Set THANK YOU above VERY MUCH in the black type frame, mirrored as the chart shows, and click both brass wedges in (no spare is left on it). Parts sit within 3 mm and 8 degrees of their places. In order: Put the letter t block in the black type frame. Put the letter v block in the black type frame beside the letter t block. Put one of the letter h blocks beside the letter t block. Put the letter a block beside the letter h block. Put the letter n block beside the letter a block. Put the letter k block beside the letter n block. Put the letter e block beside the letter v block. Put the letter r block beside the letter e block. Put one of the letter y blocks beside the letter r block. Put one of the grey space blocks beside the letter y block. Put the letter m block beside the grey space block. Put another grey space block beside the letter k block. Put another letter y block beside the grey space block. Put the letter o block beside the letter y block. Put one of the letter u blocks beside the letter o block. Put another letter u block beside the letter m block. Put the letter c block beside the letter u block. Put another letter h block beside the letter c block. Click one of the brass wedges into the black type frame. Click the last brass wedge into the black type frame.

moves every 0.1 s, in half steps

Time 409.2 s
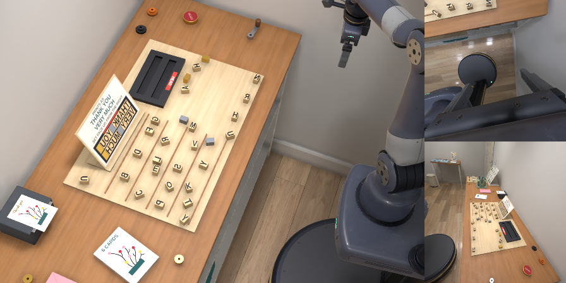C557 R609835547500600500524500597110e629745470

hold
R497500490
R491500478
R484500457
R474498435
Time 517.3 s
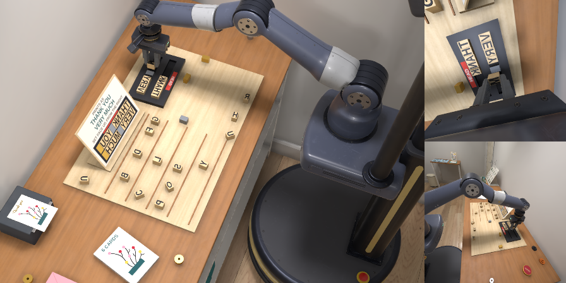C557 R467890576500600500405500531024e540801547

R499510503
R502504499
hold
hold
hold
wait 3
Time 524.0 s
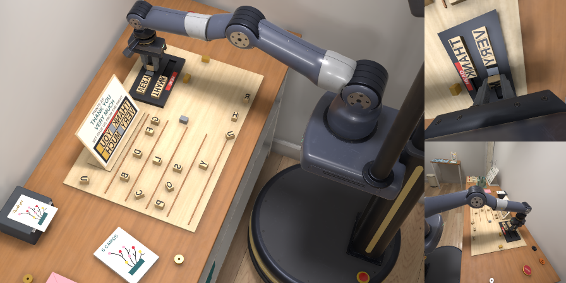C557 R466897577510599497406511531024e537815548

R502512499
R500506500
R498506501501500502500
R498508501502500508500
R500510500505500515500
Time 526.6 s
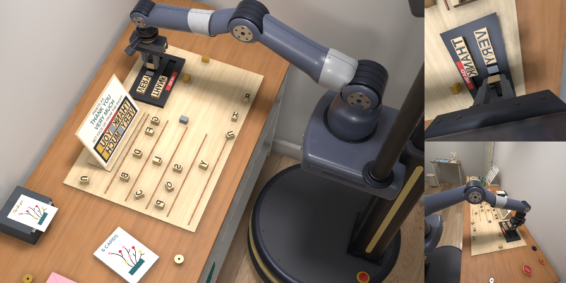C557 R466894577507600498405507531024e538808548

R502522499496500489500
R504516499
R502510499
R500504500
R496506501
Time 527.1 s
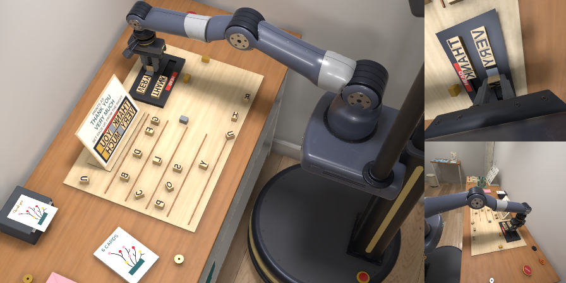C557 R466897577510599497406511531024e536816548

R498506501502500508500
R502508499505500515500
R505512496505502515500
R504514494503500510500
R504516494501500504500
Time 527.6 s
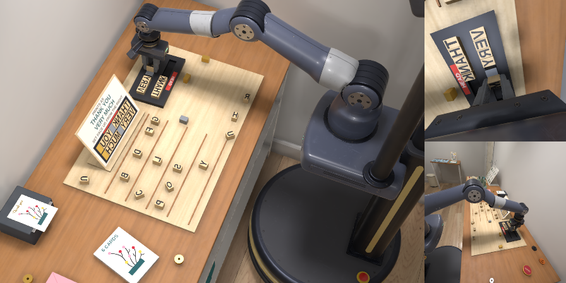C557 R466898577500600500405500532024e539806547

R502518493
hold
hold
R504506494
R505494496
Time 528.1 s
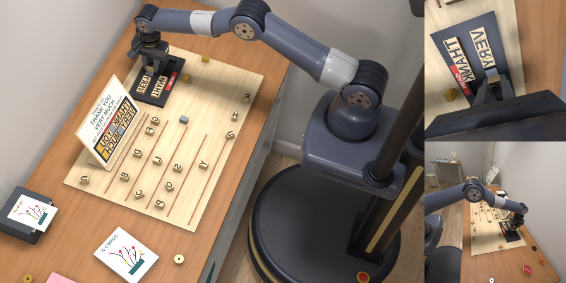C557 R466898577499600500405499532024e539806547

R504480499
R503466503
R503470503
R504482501
R503492501
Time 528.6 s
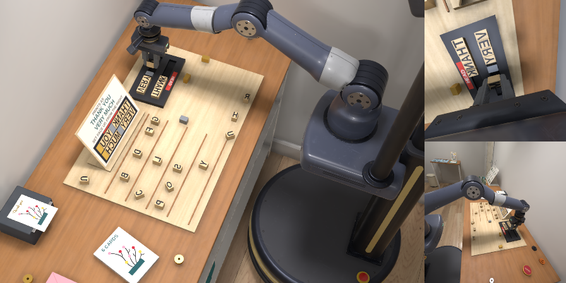C557 R466892577500600500405500532024e540802547

hold
hold
hold
hold
R500510500502500508500
R499520498504500513500
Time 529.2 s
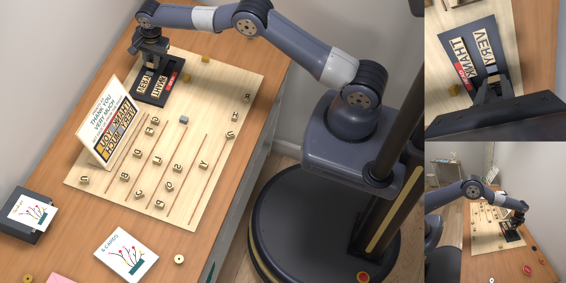C557 R466894577497600501405496532024e540801547

R502522499504500513500
R502520499504500511500
R502516499502500508500
R502510499
R504508501
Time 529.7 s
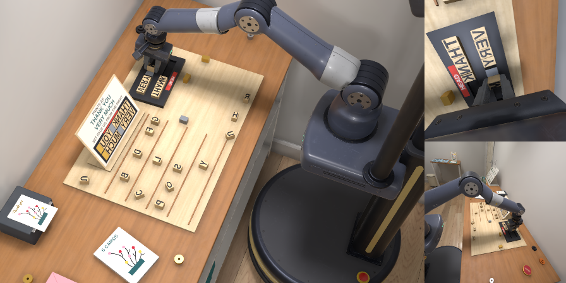C557 R466897577490599503406489532024e541798547

R508508498499500498500
R508510498497500490500
R504510499495500485500
R501512497495500485500
R497506497497500490500
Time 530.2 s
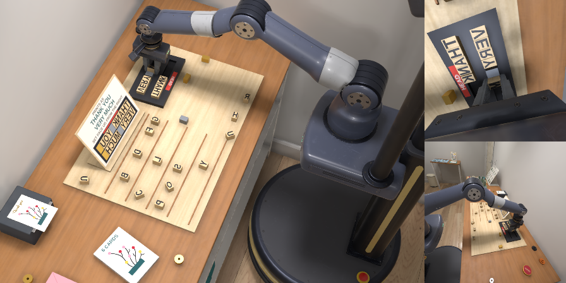C557 R466900576499600500405499532024e539804547

R499504496
R499504496
hold
R501504497500500500500
hold
hold
